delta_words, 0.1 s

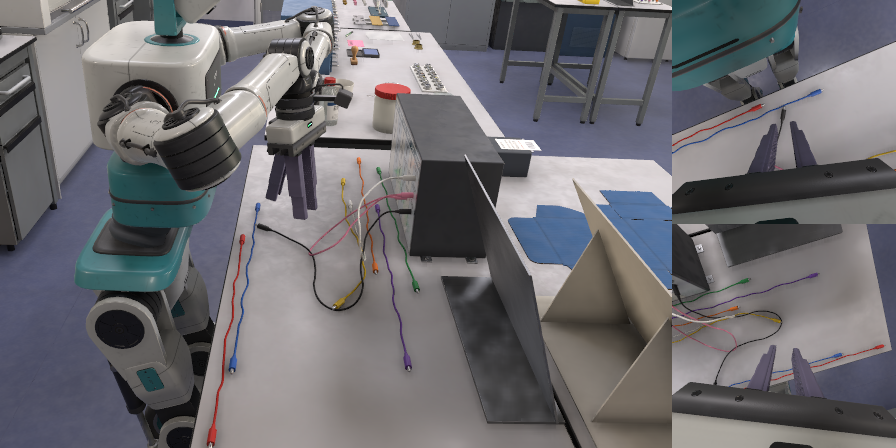R -26 521 995, 13 99 -5, -39 0 -92, 30. L -102 631 1275, -20 98 5, 21 0 98, 23. Base. Camera 1593, 3 48 87, 100 -5 0

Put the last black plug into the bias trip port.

R right 0 L left 6 down 16 near 1 cw 5 B500500500
